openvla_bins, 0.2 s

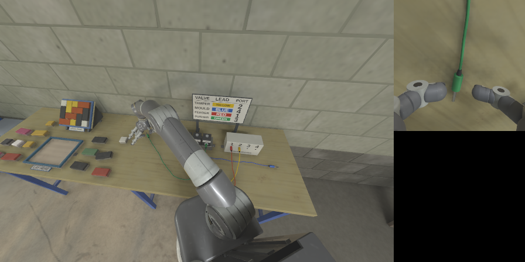R -391 28 1037, -13 62 77, -78 42 -47, 34, tips 0 -29 158, 30 125 156, 0 27 159, -30 125 156. Base. Camera 833, 0 -66 -75

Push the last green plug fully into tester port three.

127 128 129 128 128 128 56 128 128 128 128 128 128 128 128 128 128 128 128 128 128 128
